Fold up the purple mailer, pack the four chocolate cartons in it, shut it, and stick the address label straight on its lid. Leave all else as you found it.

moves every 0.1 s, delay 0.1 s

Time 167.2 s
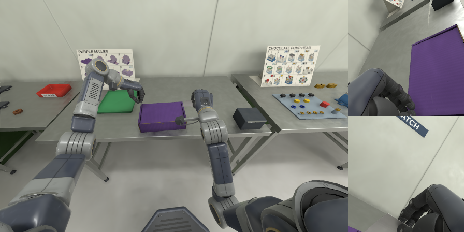C545 R521586362493567574505426567000t515541623i522552624m504553625r488549621l473551609e547635266 L453600380507600503414507450000t515461624i521448626m504449625r487449622l473447609e420588302 E494545

R445500513500499500500 Lt500492497i500505498m500503499
R446500512 L500500499500501500500t502482492i499511495m500505497
R451500511 Lt502479490i499513494m501506497
R459500509i499493498m500496498l500499500 Lt501489496i499508497m501502499
R470500506 Lt501500500i500503499m500499501
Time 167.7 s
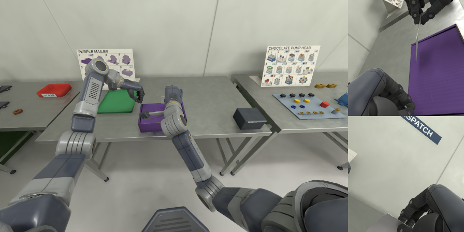C545 R492586370493567574504426567000t515541623i522552624m504553625r488549621l473551609e536629277 L453600380507600503413507451000t515456623i521449625m504451624r487449622l473448609e420588302 E494545

R480499504 Li500502499
R491499502 Lt500499499
Lt500498499
R501499499
hold
L501499499
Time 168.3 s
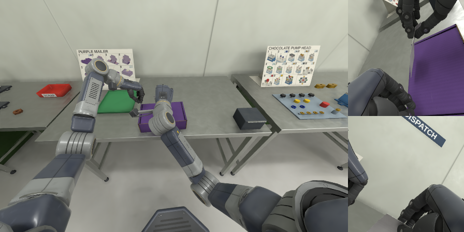C545 R484586372492567574504426567000t515541623i521552625m504553625r488549621l473550609e531626280 L453600380507600503413507451000t515458623i522449625m504451625r487449622l473448609e420588302 E494545

hold
R502500499 L502499499
hold
R502499500
hold
R501499499
hold
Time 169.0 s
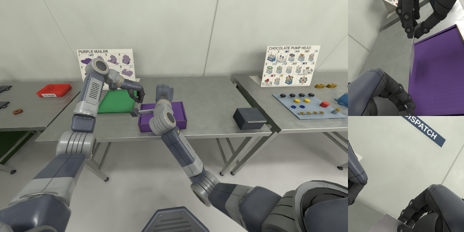C545 R485586372492567574504426567000t515541623i521552625m504553625r488549621l473550609e531626280 L453600380507600503413507451000t515458623i522449625m504451625r487449622l473448609e420588302 E494545

R500502498500499499500
R499508498500496497500
R499511499501495496500
R500512499501496497500
R501511497500498498500i499492497 Lt501497500i499503499
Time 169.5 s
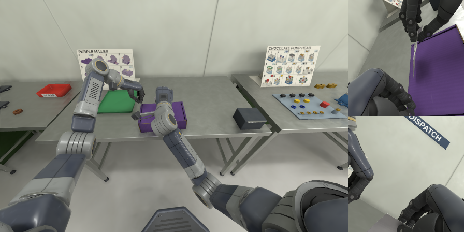C545 R484589372492567574498426567000t515541623i521552625m504553625r488549621l473550609e533628279 L453600380507600503413507451000t515458623i522449625m504451625r487449622l473448609e420588302 E494545

R501512493500499499500
R501513489 L506499500500501501500
R502515485 L515500501500503502500i499504499
R503516484 L530502503499505502500
R503517487 L549503505499506503500
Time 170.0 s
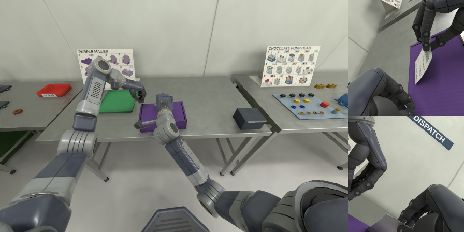C545 R485597367491567574495426567000t515541623i521551625m504553625r488549621l473550609e538632272 L456600380505600503412506453000t515458624i521448626m504450625r487449622l473448609e422587303 E494545

R502517490 L557505506499507503500t500498499i500503499
R502517492 L553507505499507503500
R501516494 L538510502500505502500
R500514495 L518515498500503501500
R499509497 L504519496e499509497
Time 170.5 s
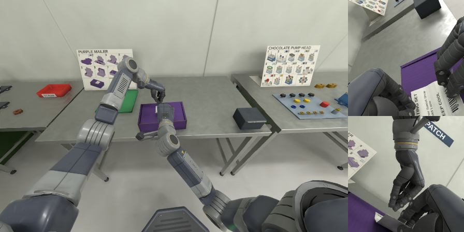C545 R485606362491567574496426567000t515541623i521551625m504553625r488549621l473550609e541635264 L481604383500600500407500463000t515459624i521449626m504450625r487449622l473448609e437582308 E494545

R499504498 L500520494
Rt501504499i500496499m500499500 L500514495
Rt501500500i501500500m500500501 L500506497
Rt500499500i500502500m500502500r500501500l500502500 Lt502485494i499509496m501503498
Rt500498500m500502500r500502500 Lt504473487i498515493m501507496
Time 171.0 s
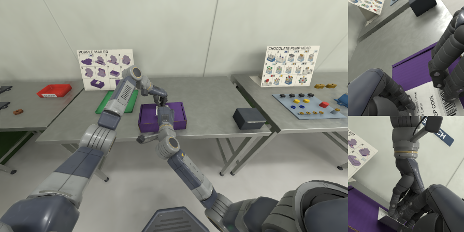C545 R485609362491567574496426567000t515540624i522551625m504553625r487551621l473550609e543635263 L483611382501600501407501464000t514459624i521450625m504450625r487449622l473448609e436587307 E494545

Rl500502500 L499505498t505468483i498519491m501508495
Ri500501500m500501500 Li497517492
Rt501496500i500504500m500504500r500503500l500504500
Rt501496500 Lt506475486i497516492
Rt501496500
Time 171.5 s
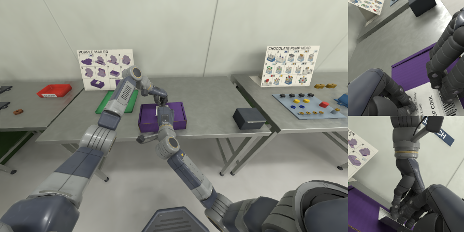C545 R485609362491567574495426567002t514537623i521554625m504555625r487553621l473553609e543635263 L483611382501600501407501464000t513452621i521452625m504450625r487449622l473448609e436587307 E494545

Ri500501500m500501500
R500499498t501496500i500504500m500503500r500507500l500507500
R501499496t501495500i500504500 Lt505482490i498512494m500507497
R501499488t501495500i500504500l500507500 Lt503490495i499507497m499504499
R502497477t501496500 Lt502498498i500502499m499501500
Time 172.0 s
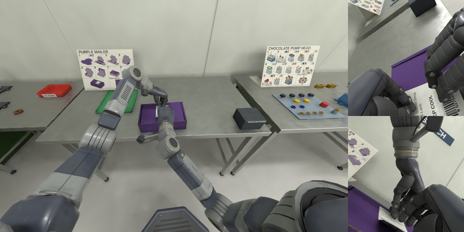C545 R485609362491567574496426567014t515531624i521559625m504560625r487560621l473561609e543635263 L483611382501600500407501464000t513452621i521452625m504450625r487449622l473448609e436587307 E494545

R504495470 L499505498t501504500i502498501m499499501
R507493469t500498501 L499505497t501504500
R515491475t499504500i500499500r500501500 L500505491
R526487485t500511498i500497499m500499499 L501505482m500499501
R537485495t500509498l500501500 L501506474
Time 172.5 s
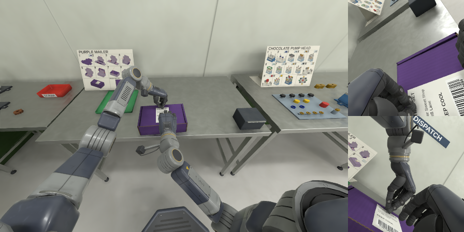C545 R489607348491567574496426567018t516528624i521561625m504561625r487562621l473564609e548637255 L483611381501600501407501464000t513457621i522452625m503450625r487449622l473448609e435589306 E494545

R545486503t500502500i500501500m500501500r500501500l500502500 L502506468i501498501
R549486509t499492501i500507501m500506501r500505500l500505500 L503507466t500501500
R550486511499499500500t499490502i500508501m500507501l500505500 L503507466
R550487511t500490501i500509501m500508501r500507500l500506500 L502507470
R550486510501500500500 L502508477
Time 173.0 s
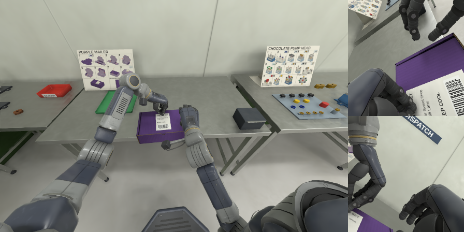C545 R513599350491568573495426567020t515530624i521564625m504565625r487566621l473568609e552638248 L484611366501600502407502464000t512457621i523452625m503450625r487449622l473448609e431601299 E494545

R550486509501501500500t500496500i500504500m500504500r500504500l500504500 L501498486
R549486509 L500481492
R539489507 L496470496t500501501i500498501l499499500e495483510
R521494503 L488474496t500504501i500496501m499497500r500497500l499497500
R506498501 L478482493501500500500t500508502i500491501m500492501r500493500l499493500
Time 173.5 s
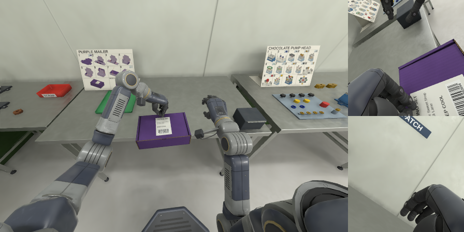C545 R539592355491567574495426567033t515523624i521571625m504571625r487572621l473574609e550637252 L484605359500600500407500464000t513458621i523449626m503449626r487449622l473447609e429600299 E494545

R500499500 L470487491502500499500t500509501i500491500m500492500r500493500l500494500
L465490491501500499500t501508501i500489501m501492500r500492500l501493500
L465491491t501505501i499495500l500494500
L466490491t501505501i499495500m501494500r500494500l500493500e480496493
L466490491499500501500i499498499m501496500e472489492
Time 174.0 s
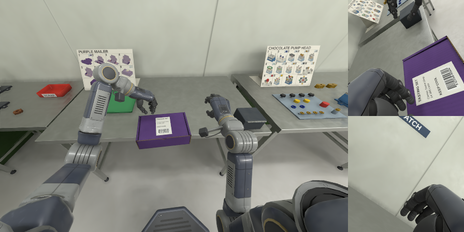C545 R541591356491567574495426567033t515523624i521571625m504571625r487572621l473574609e550637254 L468597355501600502407502464015t513468623i523437627m503439626r487440622l473438609e421599297 E494545

L465490491t501505500i499495499m501495500r500494500l500494500e467485490
L465490491i499497499e467484488
L466490491499500500500t501505500i499495499m500495499r500495500l500495500e468483487
L466490491e470482486
L470491491t501503501i500496500m500496500r500496500l500496500e474483486
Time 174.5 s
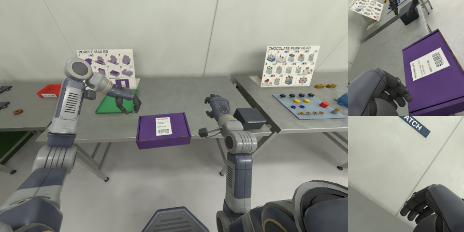C545 R541591356491567574495426567033t515523624i521571625m504571625r487572621l473574609e551637253 L449592351501600501407501464026t514474624i521433625m504433626r487432622l473430609e404592291 E494545

L477493493e479485488
L486496495e487490492
R501499499 L494498498e495495497
hold
hold
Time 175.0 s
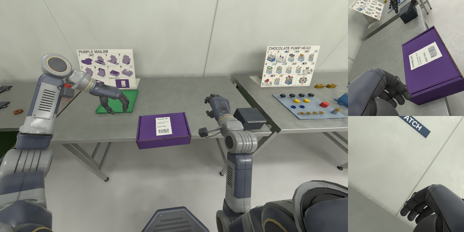C545 R541591356491567574495426567033t515523624i521571625m504571625r487572621l473574609e551637253 L438589348501600500407501464033t515477625i521429625m504429626r487428622l473426609e395586285 E494545

hold
R482504490497501499500t500503500i500499500m500499500r500497500l500497500
R463507480494502498500t500507499i500497500m500498500r500494500l500494500
R454506471492503497500t500505500i500495500m500495500r500495500
R452505464491503498500t500501500i500499500m500499500r500495500l500496500
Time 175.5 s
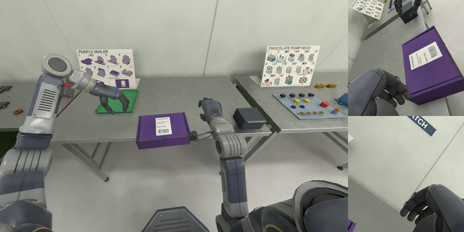C545 R531594350494572569495430572027t515527624i521569625m504570625r487568621l473570609e550637252 L438589348501600500407501464033t515477625i521429625m504429626r487428622l473426609e394586285 E494545

R453512460493501499500t500505499i500497499m500498499r500497500l500497500
R456523458t500503500i500495500m500495500r500495500l500496500
R459531458500499500500i500496500m500495500l500496500
R461535460501498500500t500502501i500497501 Lt500499500i500501500m500501500r500502500l500502500
R464536464502497500500t500499500i499500500m501500500 L503500501
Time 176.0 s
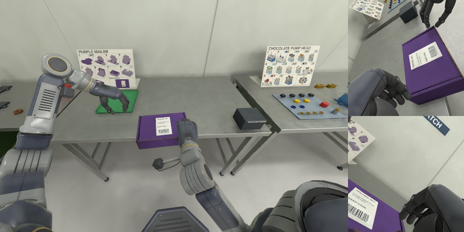C545 R505605328496577564495436576017t515531624i521563625m504564625r487562621l473564609e555637245 L438589348501600500407501464033t515477625i521429625m504429626r487428622l473426609e395586285 E494545

R467535468502497500500t500505499i500497499m500499500 L505501506500501500500t500496500i500504500m500504500r500504500l500504500
R471533474502498501500t500501500i500498500 L513502518t500494499i500502500m500501500
R477528481t500506498i500496499m500498499 L523504531t501486497i500506499m500503499r500505500l500505500
R485519496500499500500t501510497i500494499m500497499 L532507542501500499500t500499500i500502500m500502500
R492509512500499500500t500501500i500499500m500499500 L537509548t500492498i500505499m500504499r500505500l500505500
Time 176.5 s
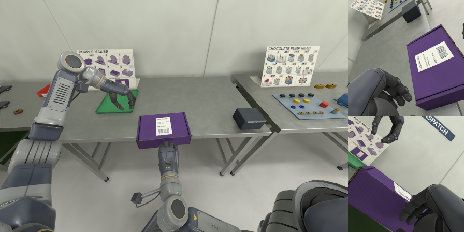C545 R489623314493574567492433574011t515535623i521560625m504562625r487561621l473563609e564636239 L445591359501600500406501465020t516468623i521434625m504432625r487434622l473432609e399583291 E494545

R497503521t500502500i500499500m500499500 L541510549501500499500t499503501i500501500m500502500
R498500524t499493503i500503501m500500501 L542510545t500499501i500503501m500505500r500505500l500505500
R498499525 L539509535501500499500i500502501e538483521
R498499525 L535509524t500498500i500504500m500504500r500504500l500504500e531487514
R497499525i500501500 L531508512501501500500t500496500i500506500m500505500e523493508
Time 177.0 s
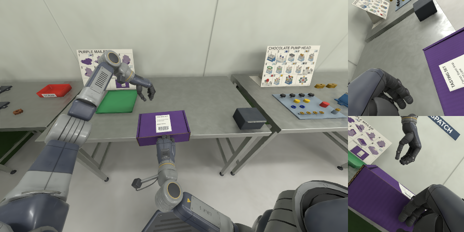C545 R487624327493574566492433574011t515534625i521560625m504560625r487561621l473563609e558637242 L466597382503600500406503465015t515468624i521437626m504438625r487440622l473438609e420574306 E494545

R498499525 L527507503501502501500t500495499i500503499m500501500r500503500l500503500
R497499525 L524508500501502501500t501485495i500508497m500503498
R497499525 L523508499500502501500t500496500i500505500m500505500r500506500l500505500
R497499525m500502501 L522508499500502502500i500502501m500504500r500506500l500505500
R498500523 L519507499500502502500i500501501m500503501l500505500
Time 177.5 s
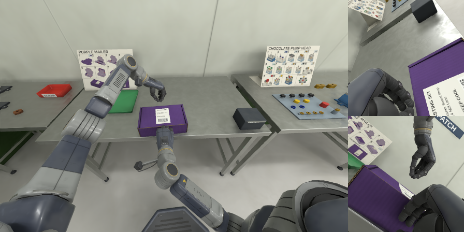C545 R485624341493574566492433574012t515533625i521560625m504560625r487561621l473563609e552637249 L480602384501600500405501468000t515458623i521445625m504443625r487445622l472443609e430573309 E494545

R499500514 L512504499t500499501i500504500m500504500
L504500499500501500500t500497500
Li500502500m500501500
R500499499 Lt501488496i499506498m500503499
Lt503477490i499512494m500506497
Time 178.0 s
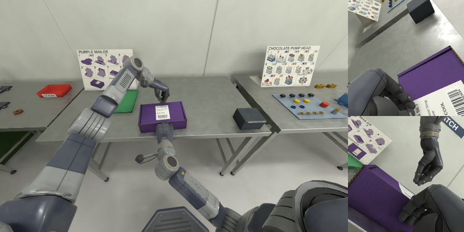C545 R484624346493574567492433574013t515533625i521560625m504561626r487561621l473563609e550637252 L485603384500600500404500470000t515459624i521448626m504447625r487449622l473447609e434572310 E494545

Lt503475488i499514494m500507497
Lt502485494i499510496m500503499
R499500499m500500499 L499500498t501496498i499505498m500501500
Lt500502500i499502499m500499500
hold
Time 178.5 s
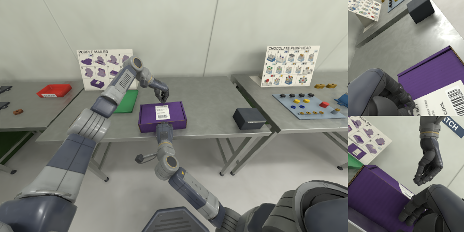C545 R484624346493574567492433574013t515533625i521560625m504561625r487561621l473563609e550637252 L484604384500600500405500470000t514455623i522447626m504449625r487449622l473447609e434573310 E494545

R500499499
hold
L499505498500499500500
L496517496500496500500
L494522495500495500500
L495519494500495500500
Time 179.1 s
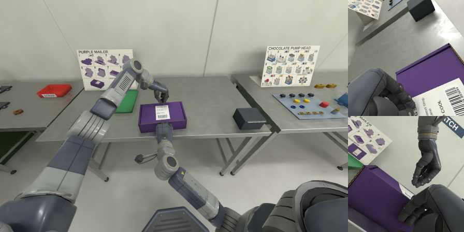C545 R484624346493574566492433574013t515533625i521560625m504561625r487561621l473563609e550637252 L483607383500600500405500468000t514457623i522448625m504448624r487449622l473447609e432576309 E494545

L497512491500495500500
L500506487
L502506482
L502506477t502492498i499504499m501502500e485514491
L503506473t504479492i498511496m501505498e483514489
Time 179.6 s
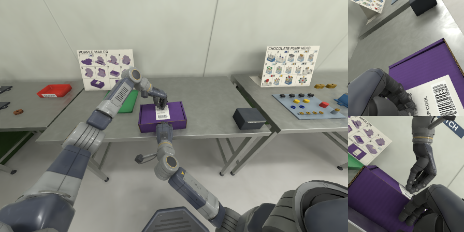C545 R484624346493574567492433574013t515533625i521560625m504561625r487561621l473563609e550637252 L483612378501600501408501462000t514457623i522449625m504448624r487449622l473447609e426584305 E494545

L503506470t506469484i498517492m501508496
L504506470t506469483i498518491
Rm500500501 L504506472i499518491
L503506477t506472484
L502505483
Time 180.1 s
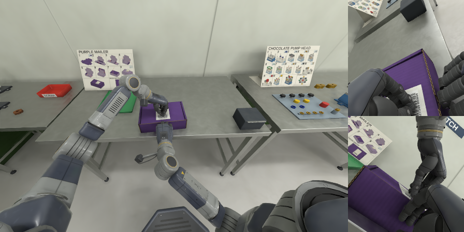C545 R484624346493574567492433574013t515533625i521560625m504561625r487561621l473563609e550637253 L484612364501600501408501462000t513452622i522450625m504449624r487449622l473447609e418592300 E494545

R501499497 L501496489
R503498492 L501479494
R507496483 L497468497t506476487i499515493m500507497
R513492472 L489473495t503490495i500507497m500502499r500498500l500498500
R521485471 L479482492t502508500i502495500m500494500r500493500l500494500
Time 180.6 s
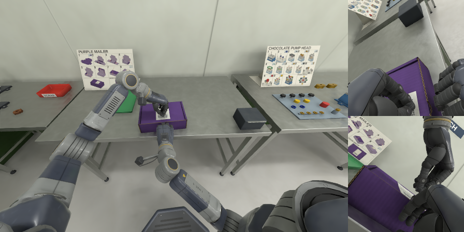C545 R485623343492574566492433574013t515533625i521560625m504561626r487561621l473563609e551637250 L484605359500600500408500462000t512452622i520448625m504448625r487449622l473447609e417590299 E494545

R529477481 L471488491t502514502i503491501m499492501r500493499l500493500e481497491
R535475494t500498499i500503500m500503499r500503500l499503500 L467491491t501515501i501490501m499491501r500492500l499492500e479498488
R536480504 L466491490t500512502m500494501r500494500l500494500
R536485509500500500500t500495500i500505500m500505500r500505500l500505500 L466490490500500500500t500508501i500495500m501494500r500493500l500493500
R537486511500499500500 L466491490r500496500
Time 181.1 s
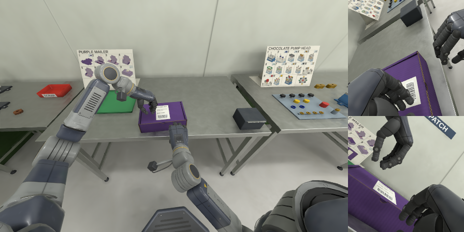C545 R501613336492574566491433574016t515532624i521562625m504563625r487563621l472565609e558637240 L468598355500600500408500462014t514467623i522438626m503439626r487440622l472438609e407588295 E494545

R538485511t500494500i500505500m500505500r500505500l500505500 L466490490t501505501i500495500m500495500r500495500l500495500
R539484510500501500500 L466490490t501503500i500497500
R537485509t500495500i500505500m500505500r500505500l500505500 L467490490t501505500i500495500m500495500r500495500l500495500
R535486508l500503500 L467490490t501503500i499497499m500497499r500496500e484494488
R526489506501500500500 L470491491t500504500i499497499m501497499r500496500l500496500
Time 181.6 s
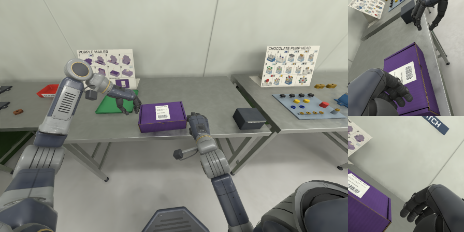C545 R522605342492575566491434574029t515525624i521569625m504569625r487569621l472572609e556637237 L449593350500600500408500462026t515474624i522432626m503432626r487433622l473431609e399588288 E494545

R512495502 L477493493t500502500
L486495495i500499500
R500500499
L499499499
hold
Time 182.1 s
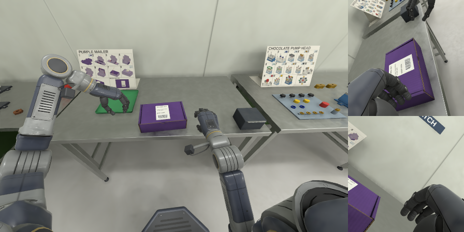C545 R529602343492574567491433574033t514523625i521571625m504571625r487572621l473573609e554637238 L438589347500600500408500462033t515477624i521429625m504429625r487429622l473427609e394586284 E494545

hold
hold
hold
hold
hold
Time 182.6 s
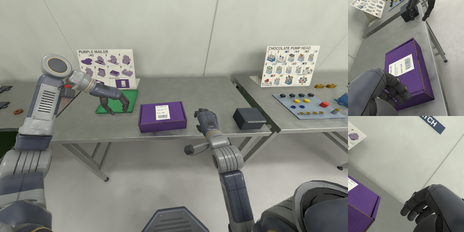C545 R529602343492574567491433574033t514523625i521571625m504571625r487572621l473573609e554637238 L438589347500600500408500462033t515477624i521429625m504429625r487429622l473427609e394586284 E494545

hold
hold
hold
hold
hold
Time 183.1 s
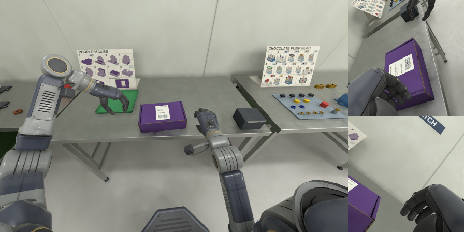C545 R529602343492574567491433574033t514523625i521571625m504571625r487572621l473573609e554637238 L438589347500600500408500462033t515477624i521429625m504429625r487429622l473427609e394586284 E494545

done
